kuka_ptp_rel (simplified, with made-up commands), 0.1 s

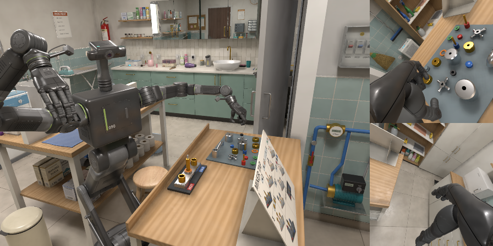R joints 139 65 -83 100 -82 106 -144, 366 -340 466, 0 0 -100, 100 0 0, 96, tips 15 -12 123, 21 106 124, 4 106 125, -13 107 122, -28 104 102. L joints 116 104 -113 81 106 -56 -35, 344 651 103, 5 -1 -100, -99 11 -5, 30, tips 16 -16 107, 16 -78 108, 6 -44 74, -10 -40 66, -22 -39 60. Torso joints 327. Base. Camera 1116 -592 703, -65 66 -37, 72 69 -4

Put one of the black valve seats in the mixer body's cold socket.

R: PTP_REL {A1 -0.22, A2 0.26, A3 -0.08, A4 0.40, A5 -0.05, A6 -0.24, A7 0.11}
L: PTP_REL {A1 2.27, A2 -0.91, A3 -2.74, A4 -3.68, A5 1.47, A6 -0.12, A7 -2.65}
L: GRIP(29.8)
SET_torso({t1 2.2})
